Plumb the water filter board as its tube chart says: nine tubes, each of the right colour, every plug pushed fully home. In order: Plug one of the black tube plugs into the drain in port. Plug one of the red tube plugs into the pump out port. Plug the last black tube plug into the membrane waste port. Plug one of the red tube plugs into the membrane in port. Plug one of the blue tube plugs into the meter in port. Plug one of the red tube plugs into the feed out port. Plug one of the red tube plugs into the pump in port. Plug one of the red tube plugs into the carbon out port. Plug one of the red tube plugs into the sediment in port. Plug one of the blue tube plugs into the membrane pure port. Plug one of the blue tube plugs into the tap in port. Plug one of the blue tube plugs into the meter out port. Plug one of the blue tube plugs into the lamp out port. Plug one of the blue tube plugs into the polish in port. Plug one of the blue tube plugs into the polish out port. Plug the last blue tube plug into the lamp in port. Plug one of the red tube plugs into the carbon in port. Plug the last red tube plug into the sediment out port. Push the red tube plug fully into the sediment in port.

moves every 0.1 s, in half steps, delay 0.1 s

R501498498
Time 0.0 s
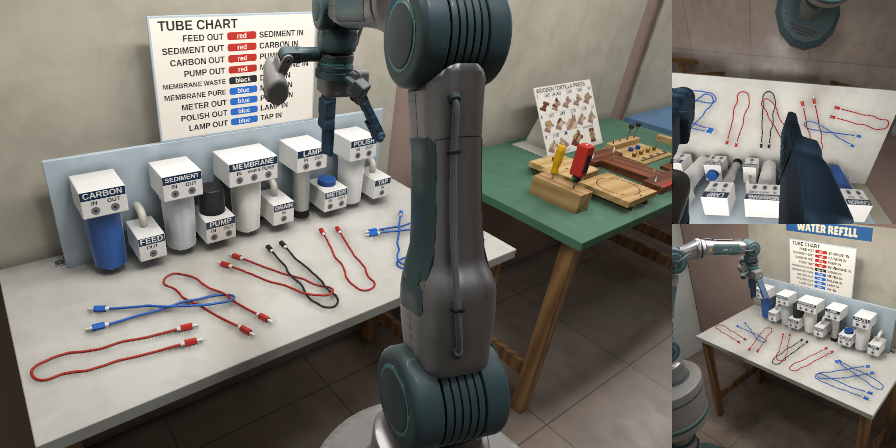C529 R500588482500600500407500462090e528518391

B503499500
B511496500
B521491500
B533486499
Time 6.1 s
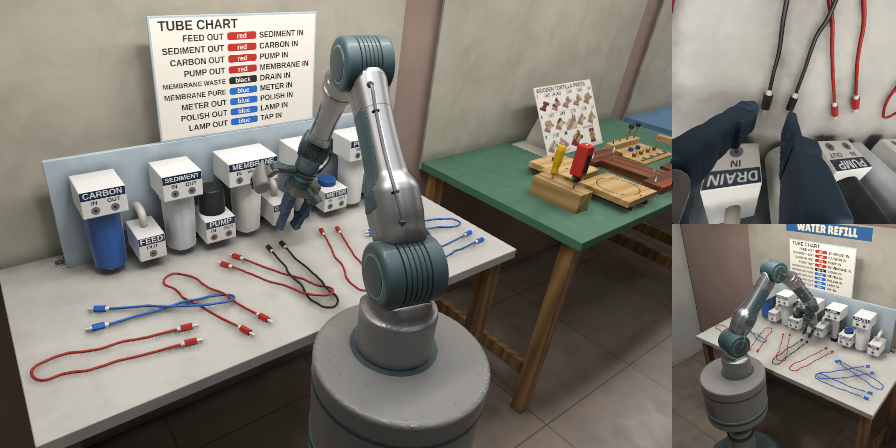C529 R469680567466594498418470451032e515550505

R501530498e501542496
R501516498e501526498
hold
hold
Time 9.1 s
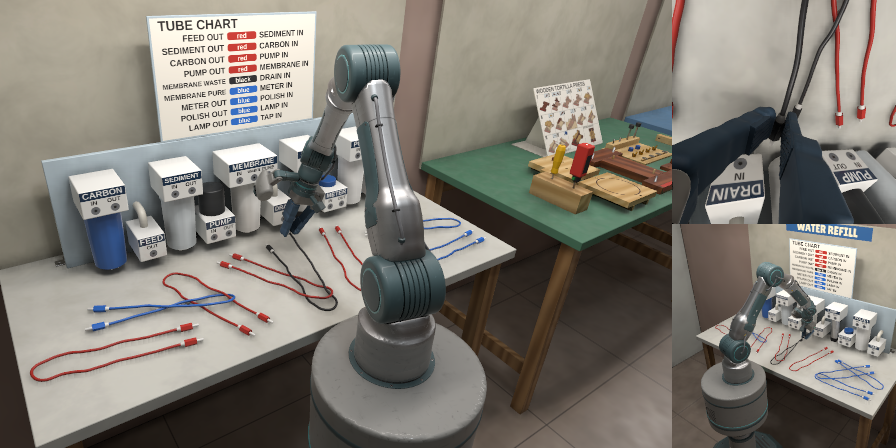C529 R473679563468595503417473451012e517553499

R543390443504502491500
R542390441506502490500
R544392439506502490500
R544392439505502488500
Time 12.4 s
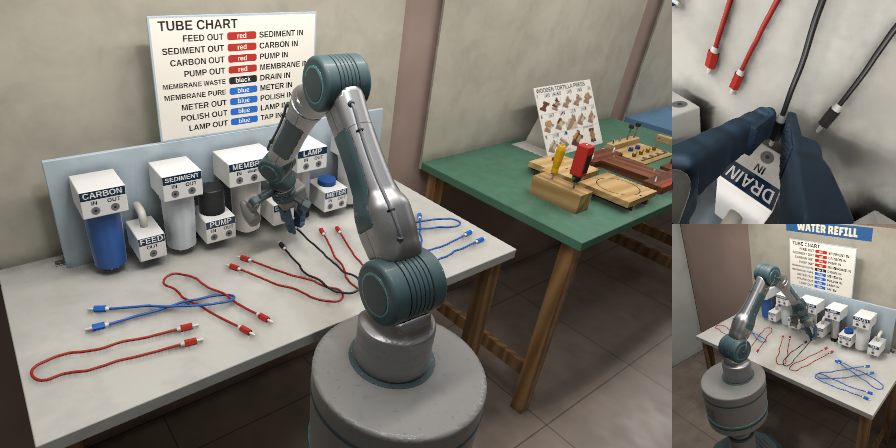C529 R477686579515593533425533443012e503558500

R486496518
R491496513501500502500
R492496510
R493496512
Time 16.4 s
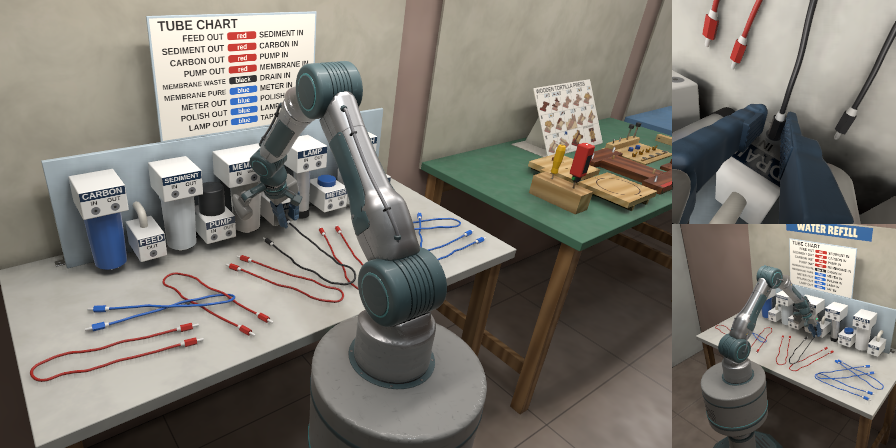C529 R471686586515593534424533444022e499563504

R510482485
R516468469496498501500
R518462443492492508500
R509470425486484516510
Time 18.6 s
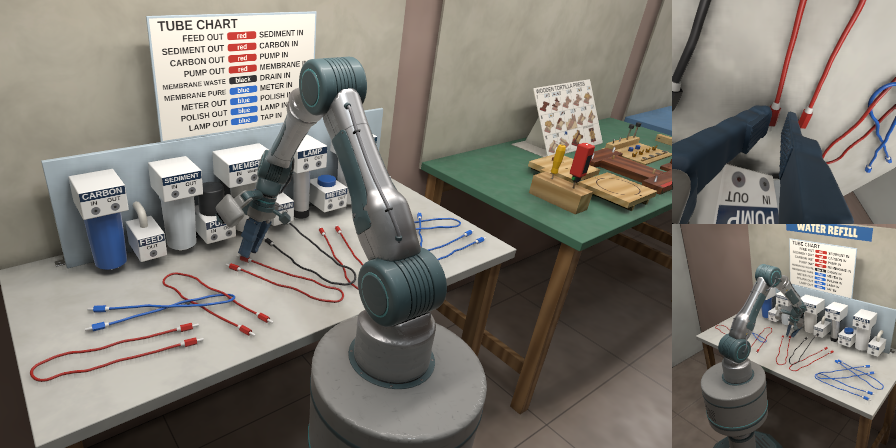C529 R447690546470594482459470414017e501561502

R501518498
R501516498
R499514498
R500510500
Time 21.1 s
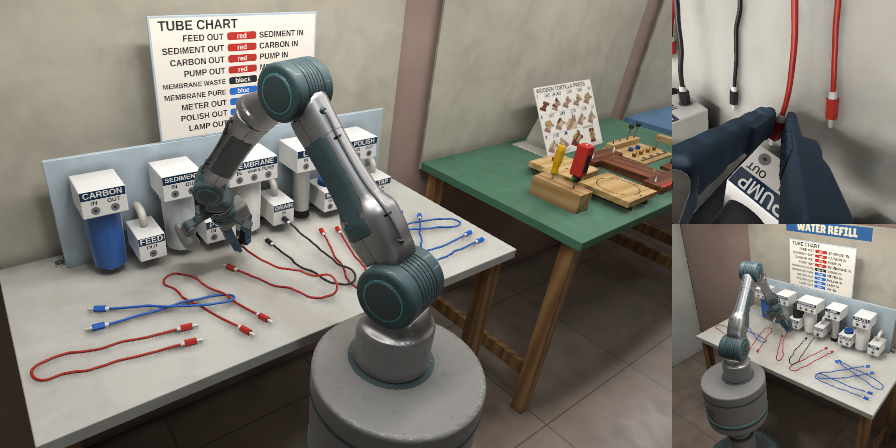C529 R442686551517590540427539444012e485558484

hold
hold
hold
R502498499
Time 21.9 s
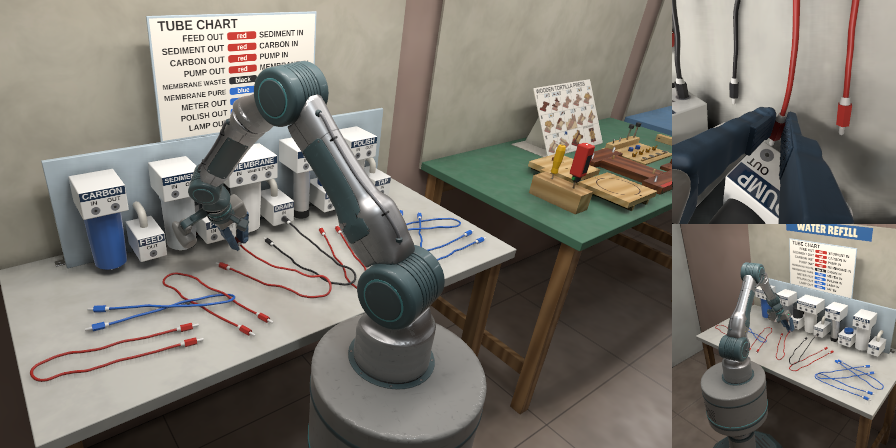C529 R440687553517590540426539445012e483561486

hold
hold
hold
R496496507498498507500
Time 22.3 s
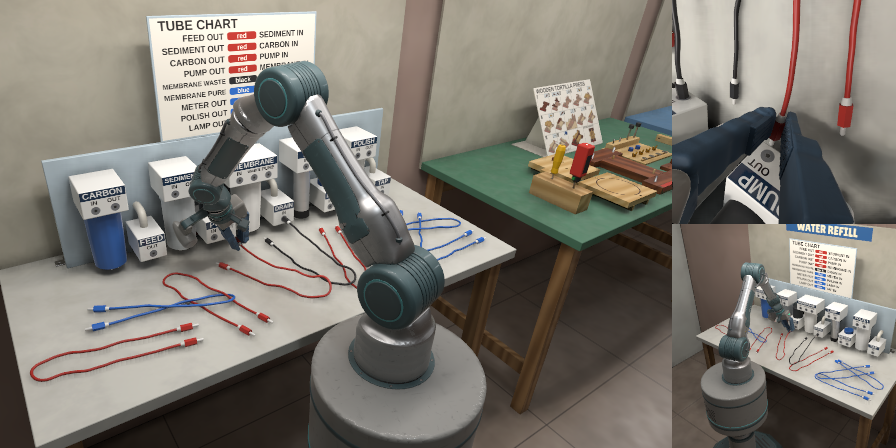C529 R441687553517590540426539445012e483561486

R488496518495498512500
R487496520495498512500
R490498517
R491496513
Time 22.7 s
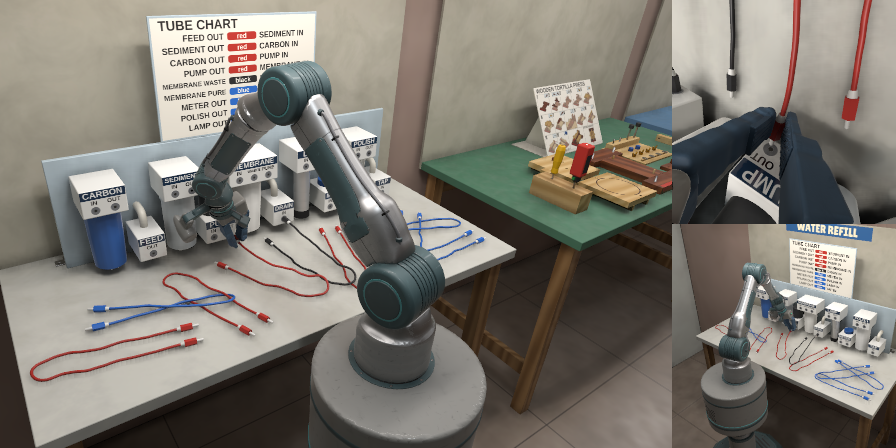C529 R438687556511592538425533443012e484561488

R492496510500500500500
R492494510
R494494510
R492494515
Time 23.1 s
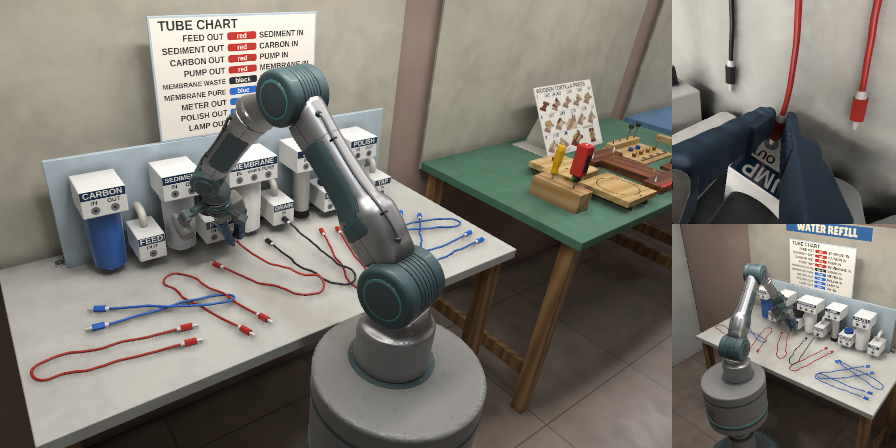C529 R436687559512592537425533442012e483563489

R490494517
R490494517
R487494522
hold
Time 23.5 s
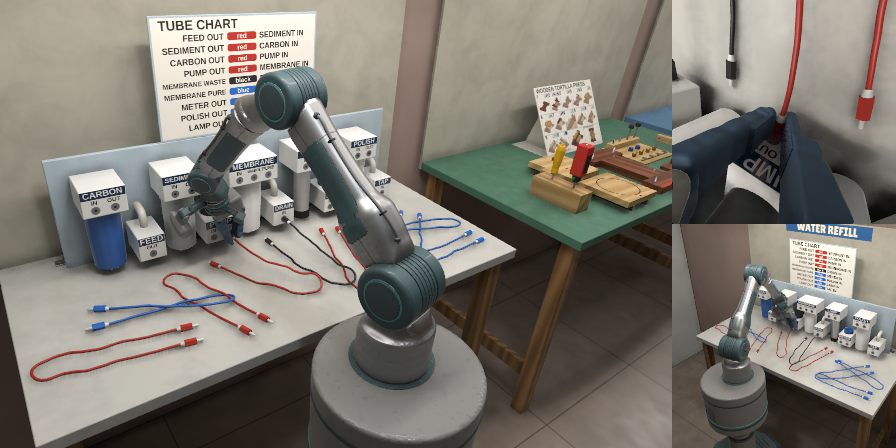C529 R435687560512592537425533442012e482564490

hold
hold
R498496509
R499498504502498501510
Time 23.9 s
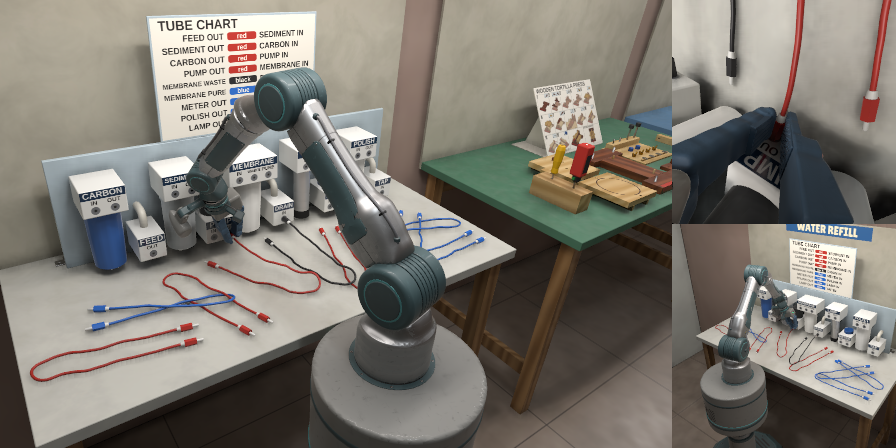C529 R435687561512592536425533443012e482565491

hold
hold
hold
R506494500
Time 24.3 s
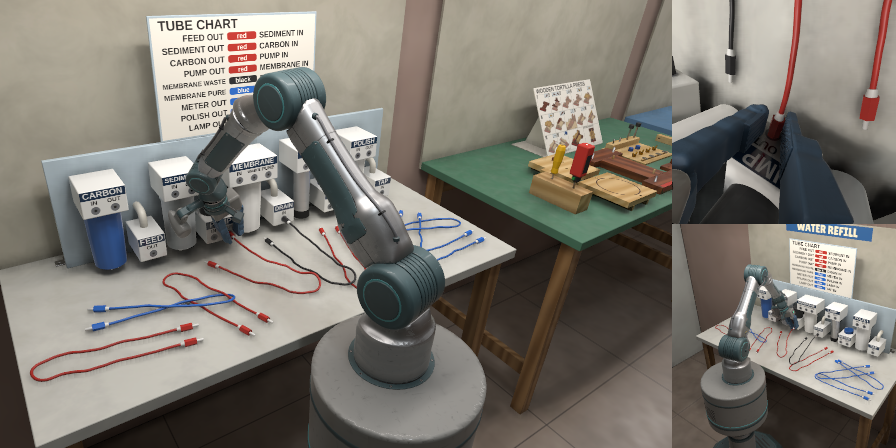C529 R434687561512592537425533442020e482565491

R513482488
R521464470501500504500
R534442448499500513500
R542426441498502525511
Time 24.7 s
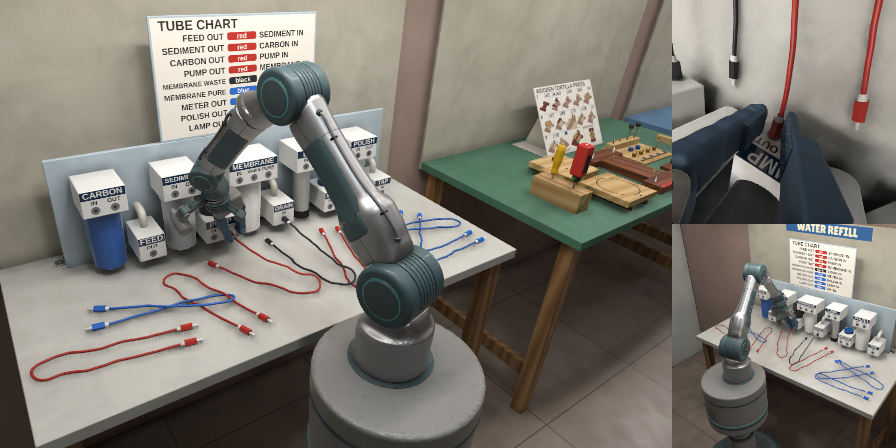C529 R436683558510592538425531442022e484561488

R539418469497502534500
R536424503495504536500
R543448536495504536500
R555472551497506536500
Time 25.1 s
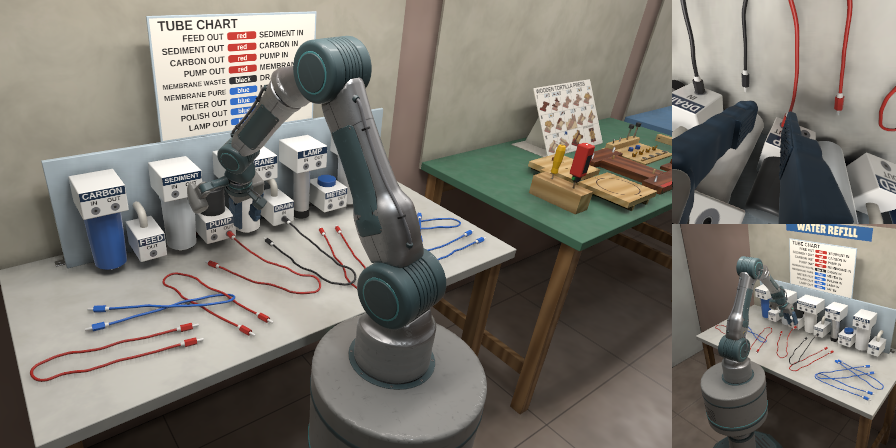C529 R444668554489593535419512443033e500548479

R560490554499506533500
R551500544501506527500
R538510535502504522500
R531516529501504518500
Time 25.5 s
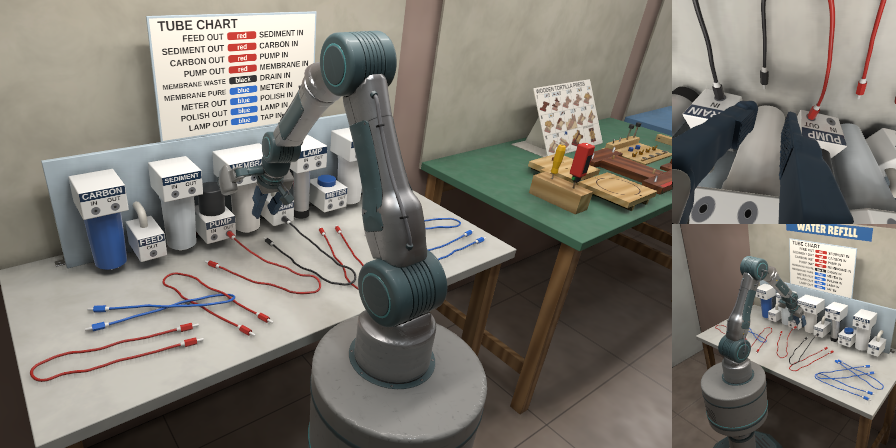C529 R454667564470589535416493446033e511545482

R532520529501504518500
R524524520501504518500
R513532509501504518500
R502538501500504516500
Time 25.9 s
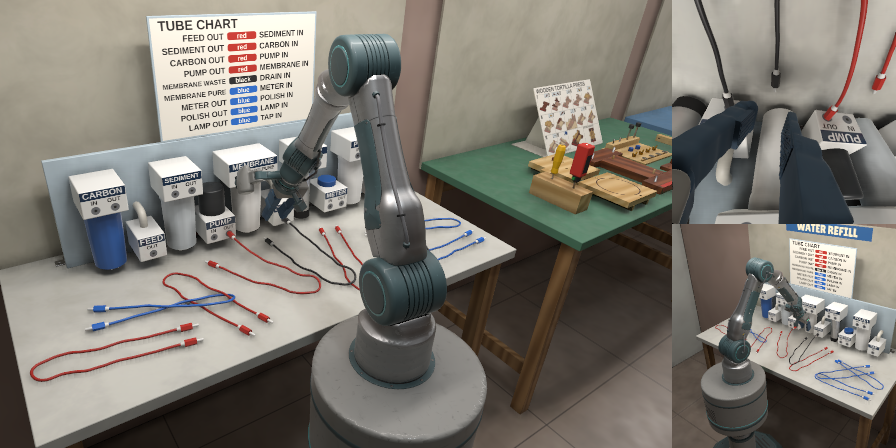C529 R459672569460585535416482448033e514547488

R500542500500506516500
R498538501502506516500
R500542500502504514500
R500548500503502510500
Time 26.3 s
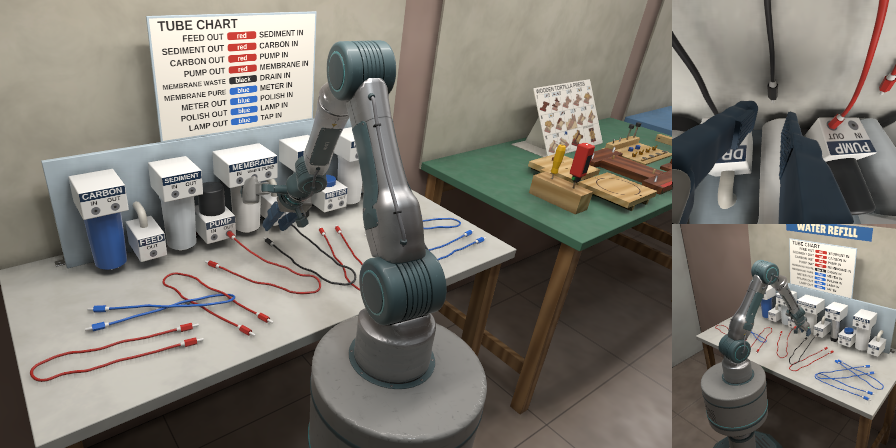C529 R459680569452580537417473452033e514551494

R502542499
R501522498
hold
R499496498
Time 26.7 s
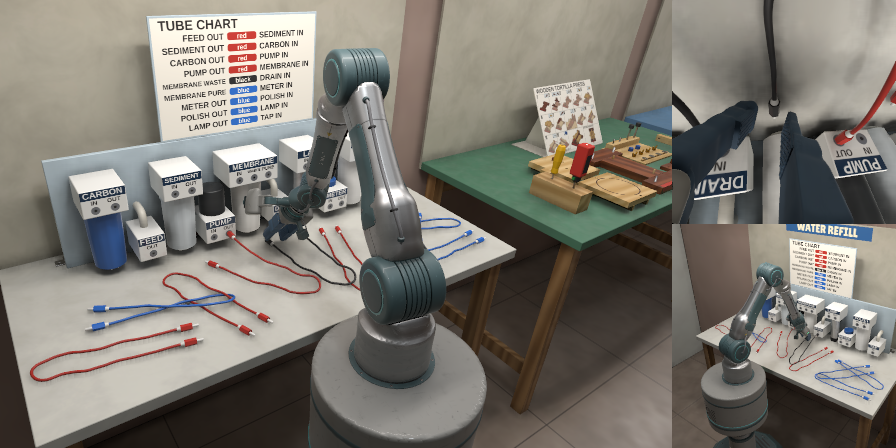C529 R459688570450578538418470452033e512555501

hold
hold
hold
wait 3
R499500502500492500485
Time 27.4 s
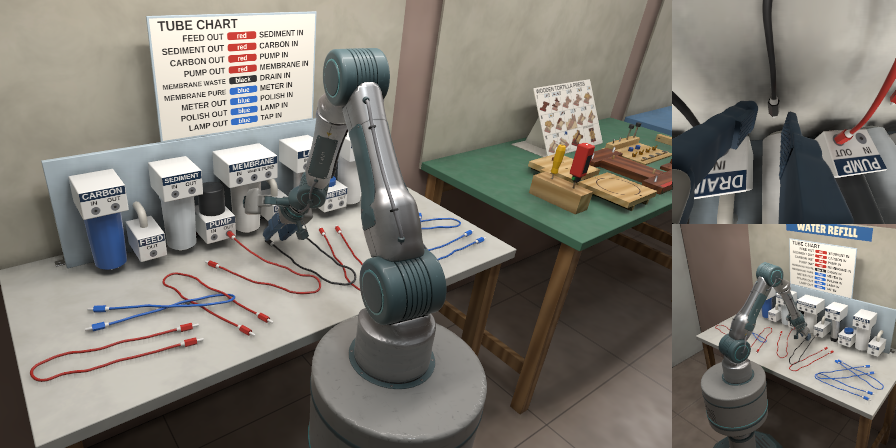C529 R459688570450578538418470452033e512555501

R500504506500484500500
R500506508498480501500
R502506508498480501500
R501512504500488500500
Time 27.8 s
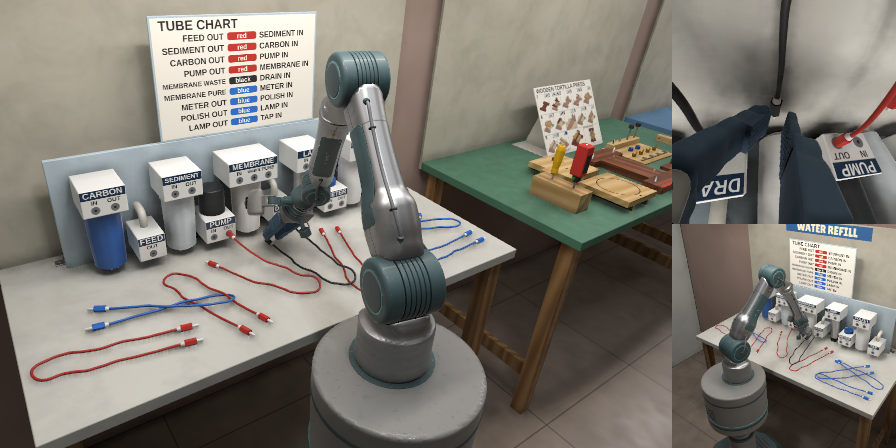C529 R459689571446578532423470444018e513557503

R500518500
R499520498
R501518498
R501514498
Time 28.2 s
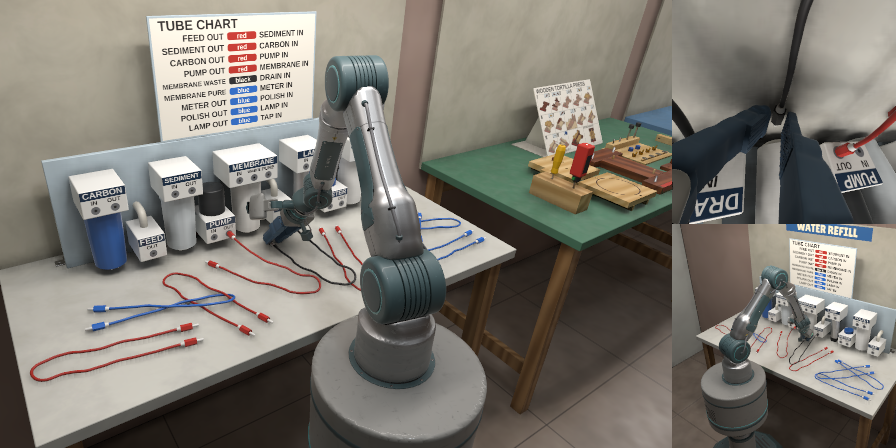C529 R459692572445578530425470441018e513560507

R501512498
R499508498
R499508498
hold
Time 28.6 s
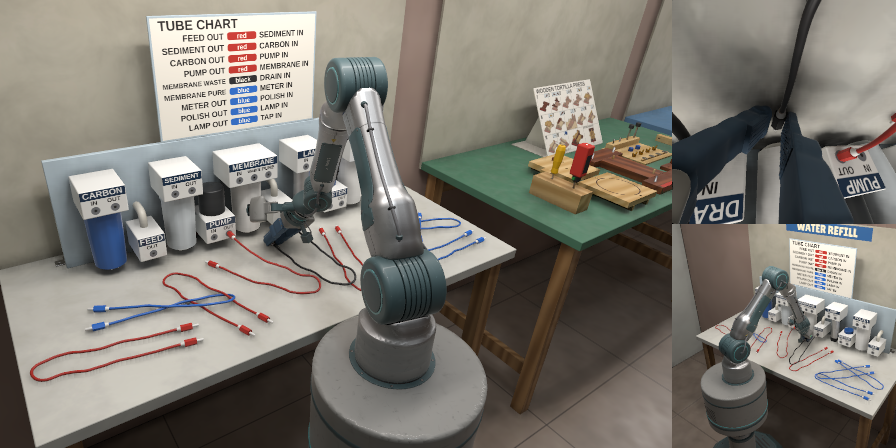C529 R459694572446578530425471441017e512561508

hold
hold
R499508498499500502492
hold
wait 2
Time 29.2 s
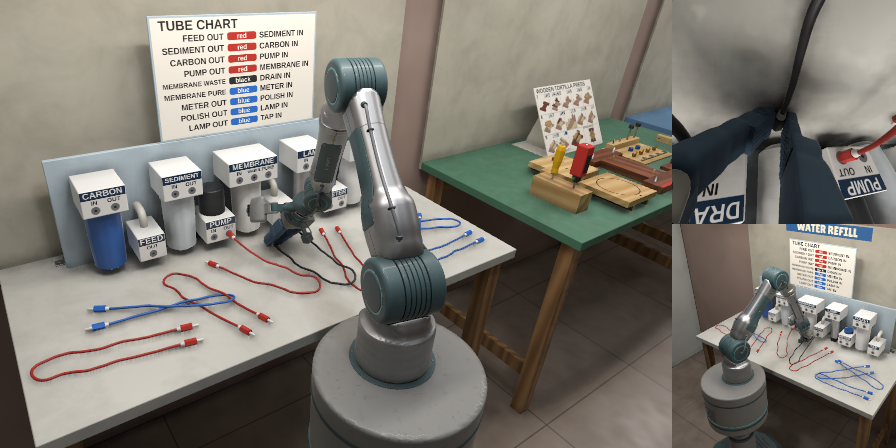C529 R459694572445578530425471441012e512561508

hold
hold
R491486488
R484464479
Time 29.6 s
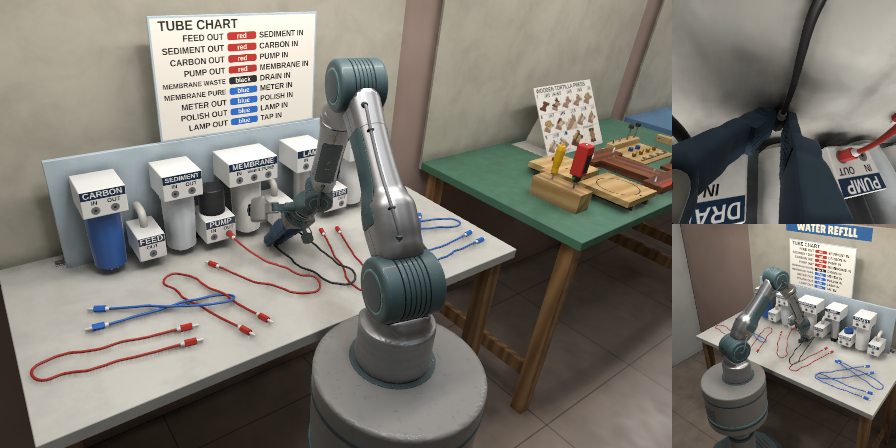C529 R459694572445578530425470441012e512561508

R483426476
R489398474
R497382474501500498500
R504382476505500495500
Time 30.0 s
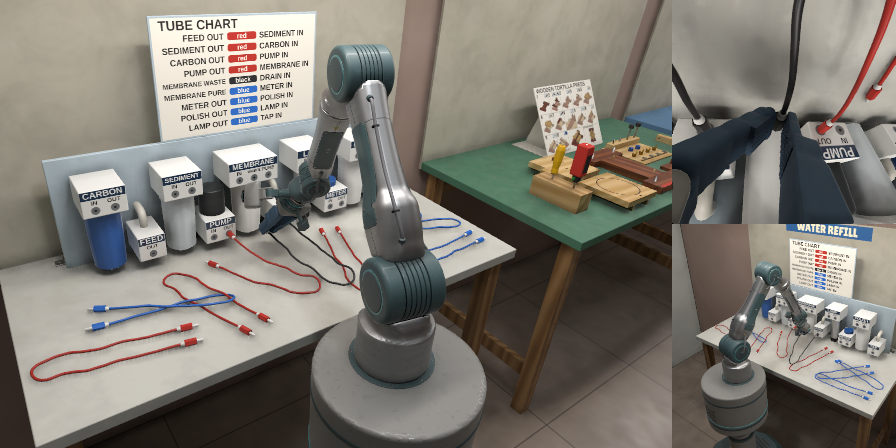C529 R456679567445578530425470441012e514553498

R507382480510502489500
R506386482512504484500
R503392487514506482500
R499404496512506484500
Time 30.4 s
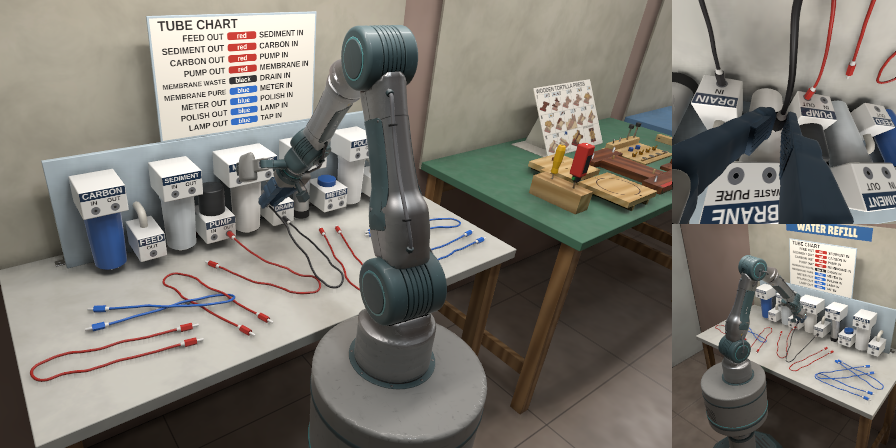C529 R457656563452580537422481441012e520542478

R491438513508504490500
R485474523505502495500
R489500520501502498500
R496500507
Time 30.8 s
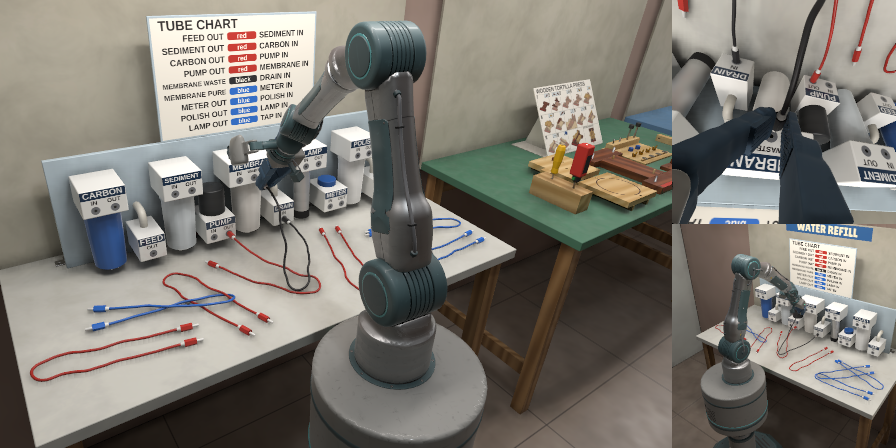C529 R455646566459581542419489442012e521539470

hold
hold
hold
hold
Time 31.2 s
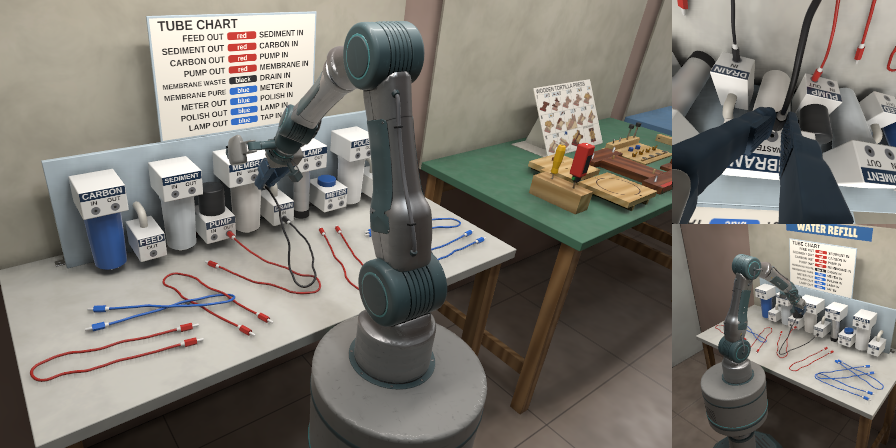C529 R455645566459581543419490442012e521539471

R496498507500498500500
R490498515502498501500
R489498520
R490498517
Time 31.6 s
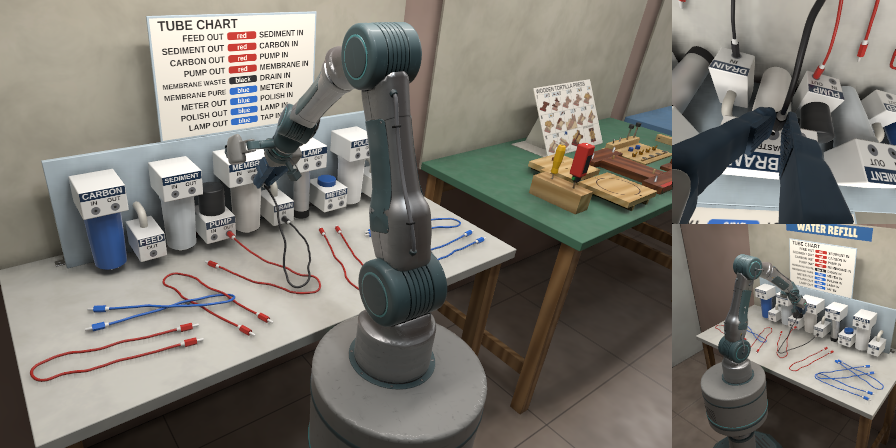C529 R454646568458580543420490442012e520540472

R491496513
R492498510
R491498513
R490496517
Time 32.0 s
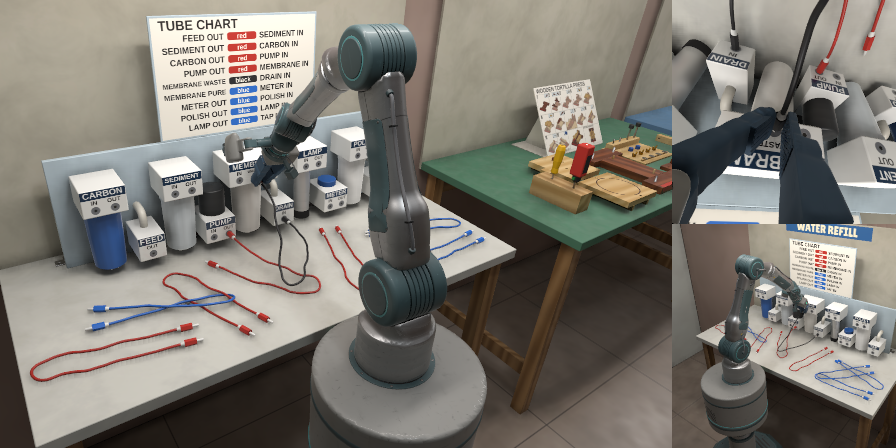C529 R452646571458580543419490442012e519541475

hold
hold
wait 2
R499498504
R500498500502500499510
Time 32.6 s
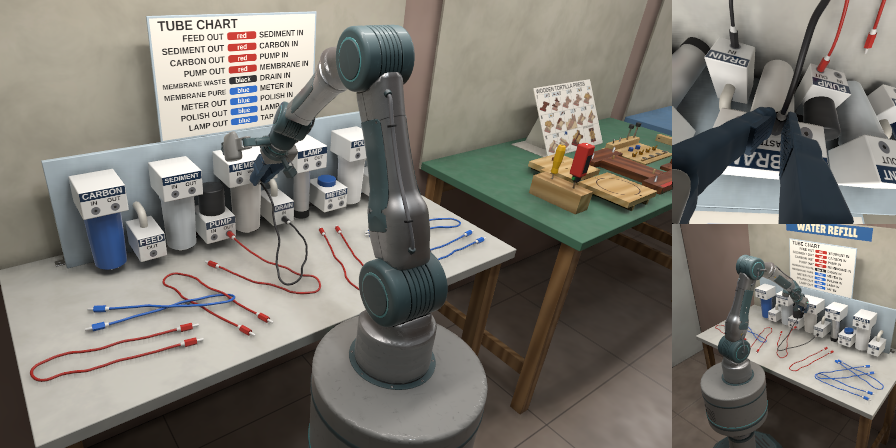C529 R451646572459580542420489442012e518541476

R502498499
hold
hold
hold
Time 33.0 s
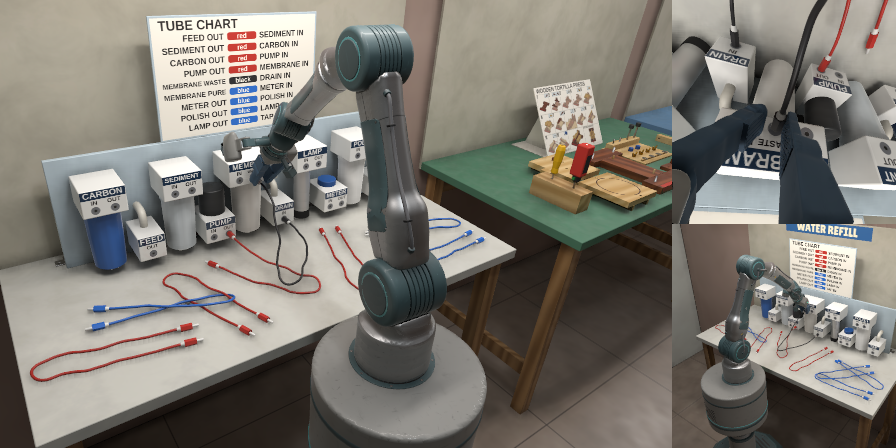C529 R451646572459580543420490442022e518541476

R503494495
R502494491
hold
R501496496
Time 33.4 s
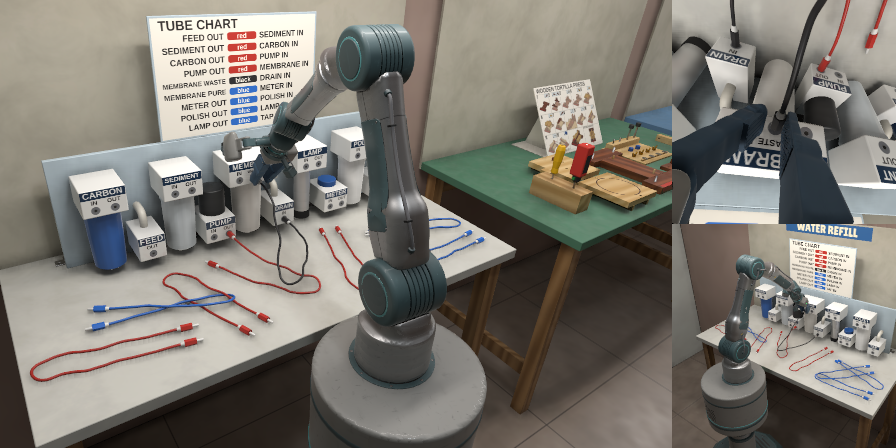C529 R451645572459580543419490442022e518541475

hold
hold
hold
R499502496490498492500
R501508496478498479500
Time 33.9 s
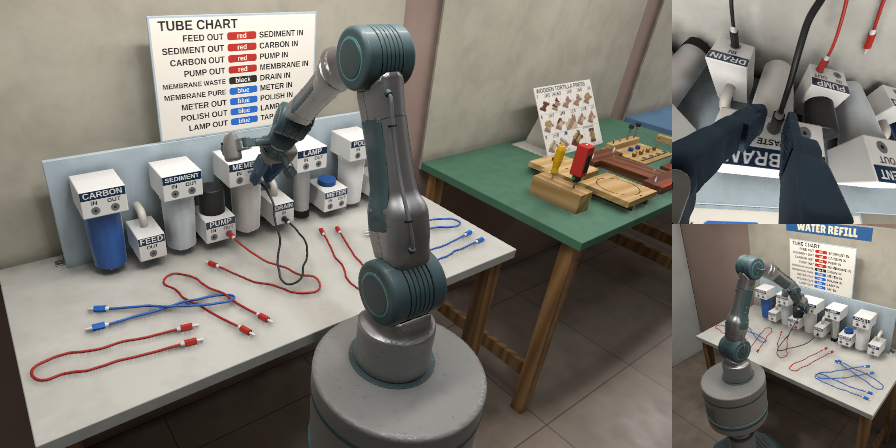C529 R451645571459581543420490441022e518541475

R503512497465498464500
R507514496459500455500
R507510496462502458500
R507506494471502468478
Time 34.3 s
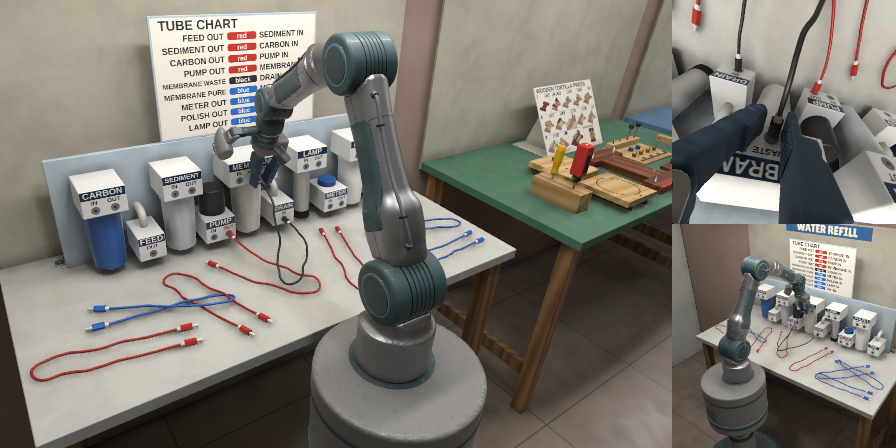C529 R451648571481596521418497443022e512545483

R505502495485500483500
hold
hold
hold
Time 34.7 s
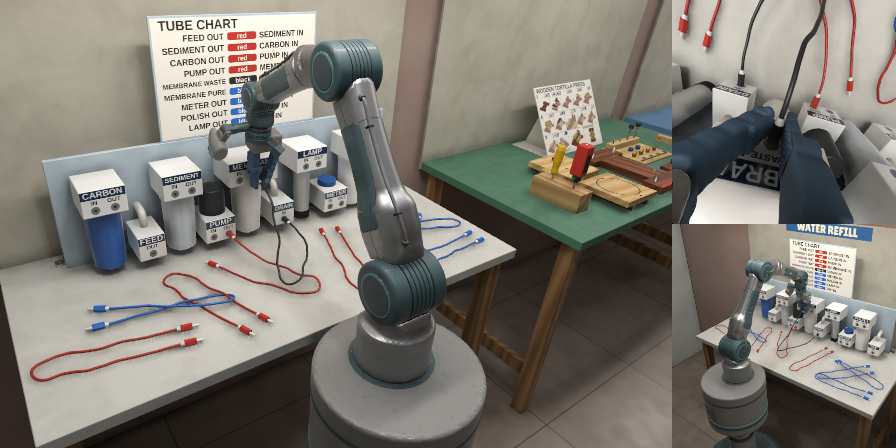C529 R452649571492599512418500443013e507550489

hold
R499496498498500499500
R501494496493500496500
R501494496488500493500
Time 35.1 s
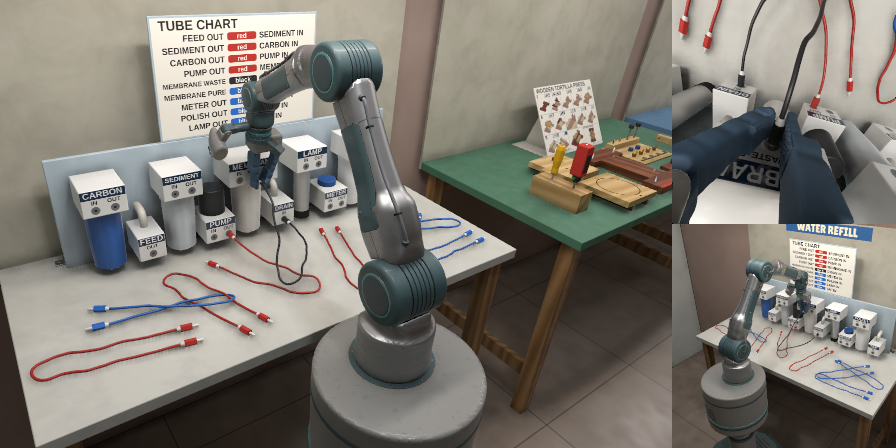C529 R452649571493599511418500443013e507550489

R501494496490498494500
hold
hold
hold
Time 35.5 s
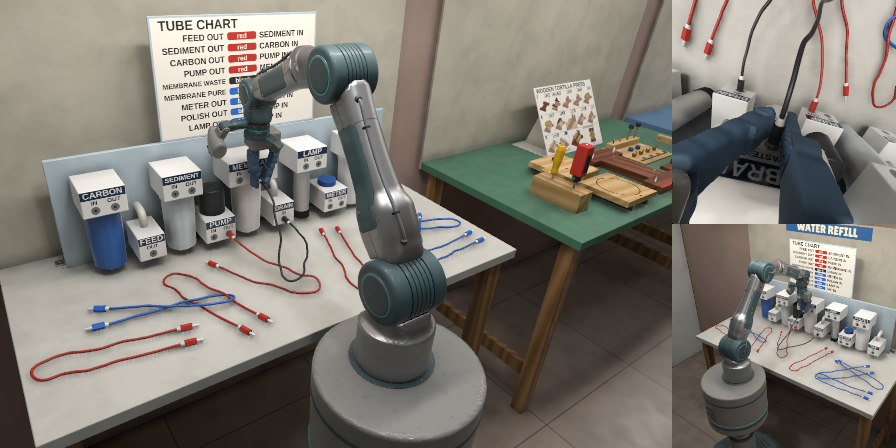C529 R452648570496600506418500443013e505552492

R499498502
R496498507
R495498512
R492498515
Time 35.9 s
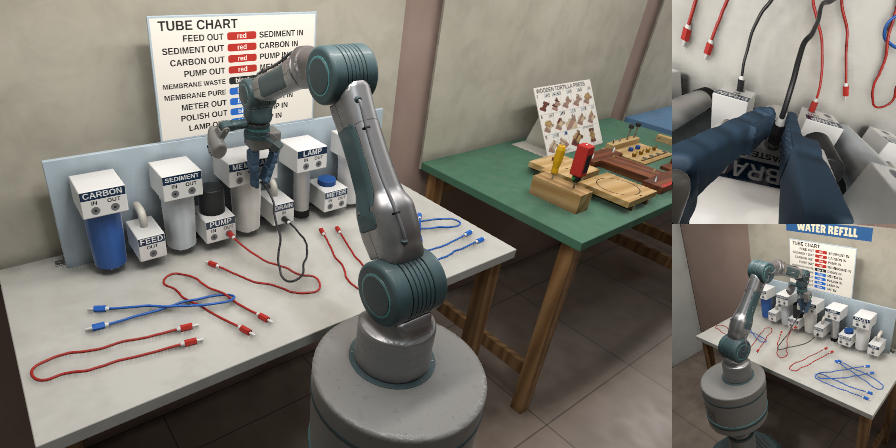C529 R452648570496600506418500443013e505552492

hold
hold
hold
R490498517
R487498520
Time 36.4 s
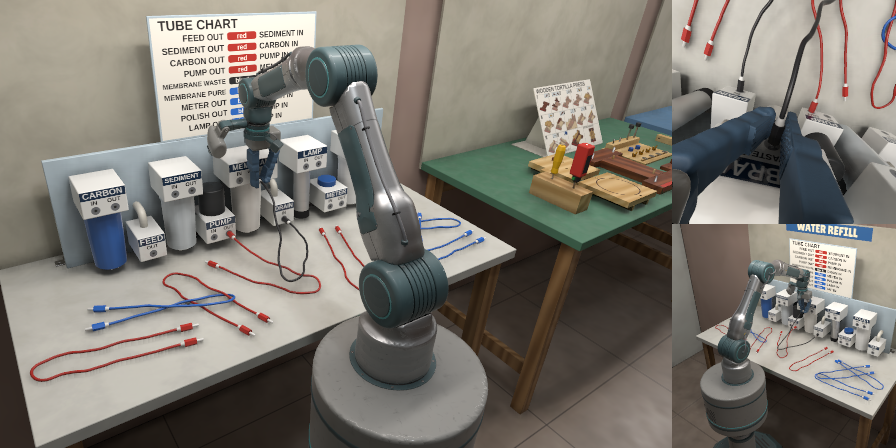C529 R452648570497600505418500443012e504553493

hold
hold
R486498524
R484498527
hold
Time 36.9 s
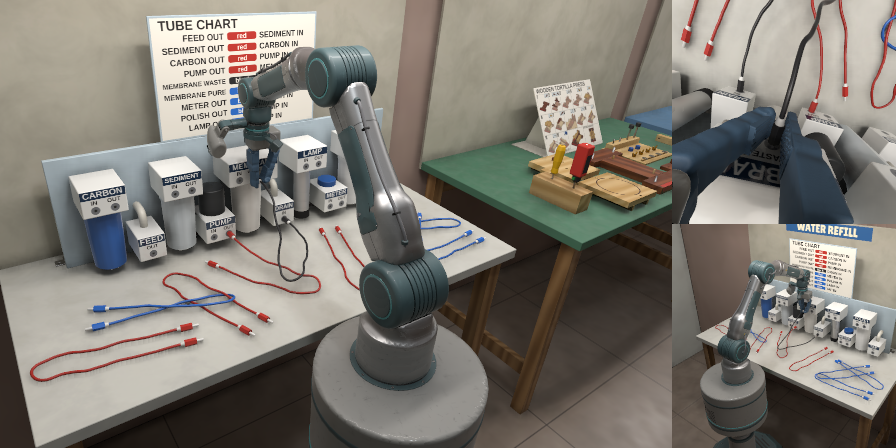C529 R452648570497600505418500443012e504554494

hold
hold
hold
hold
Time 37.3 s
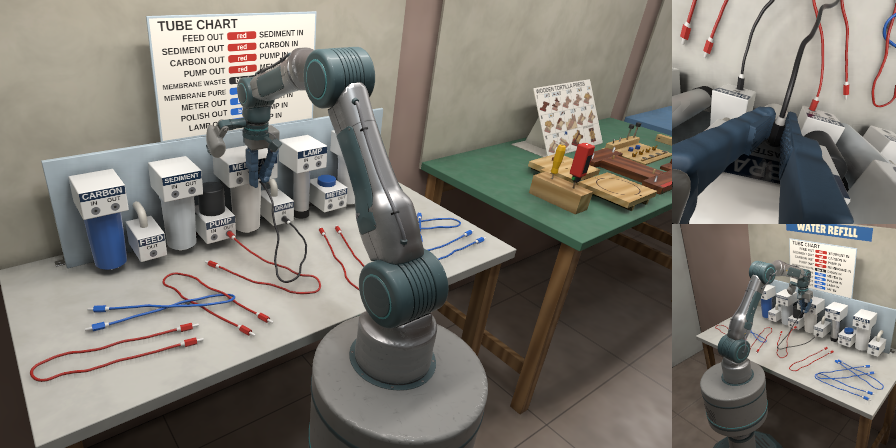C529 R452649572497600504418500443013e503555495

R495496512
R499498504504500501510
R499498504502500501509
hold
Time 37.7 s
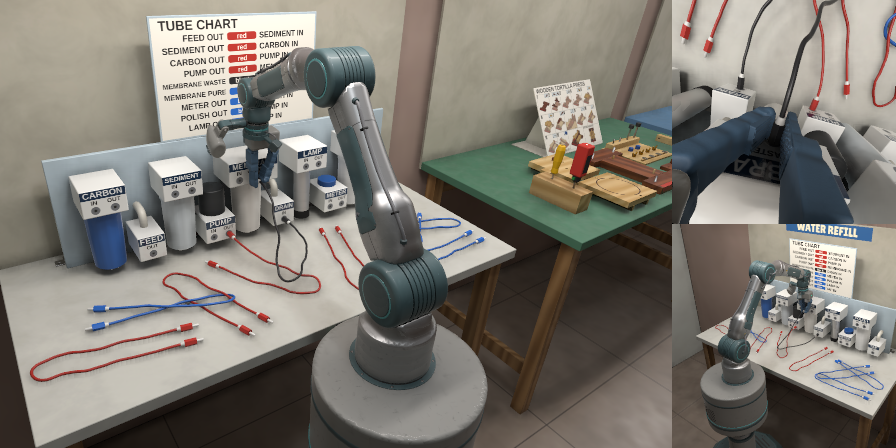C529 R452649572497600505418500443012e504554494

hold
R504494499
R506476492
R513456480501498502500
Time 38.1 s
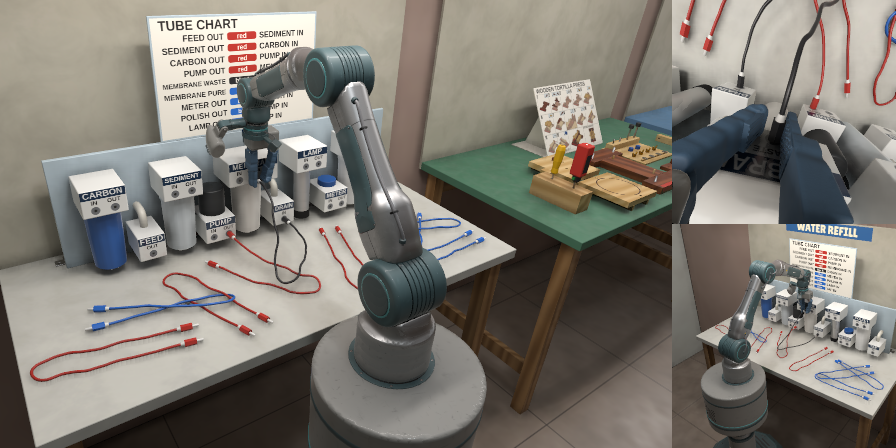C529 R451649572496600505418500443021e504554494

R527444455499496504500
R540452431498492507511
R532474417496490509500
R508498413497490511500
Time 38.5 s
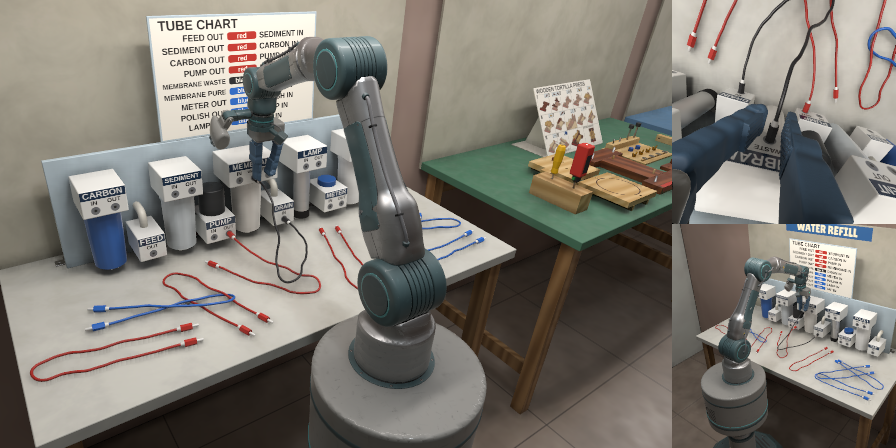C529 R456640565493600505419498441023e510547485

R467520414494488510500
R430530417492488510500
R408540425493486512500
R406550434493486512500
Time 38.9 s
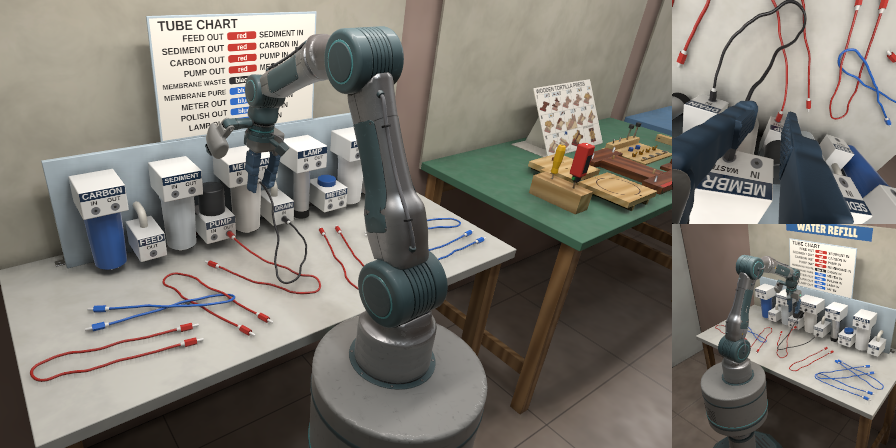C529 R451643547486599501425490435033e513543476

R416568448493486512500
R426586464491488513500
R445604481492488515500
R462614496492488515500
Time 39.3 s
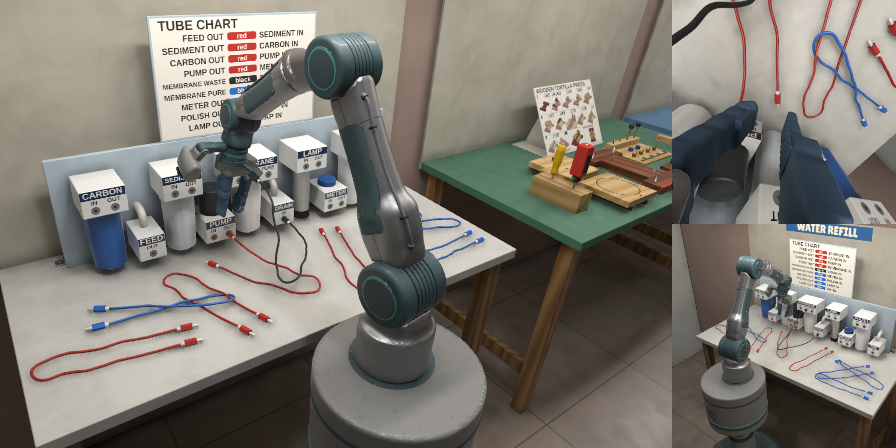C529 R433656536479598494432481429033e504546479

R474618503493488514500
R479614506493490512500
R488592503496494507500
R497566503
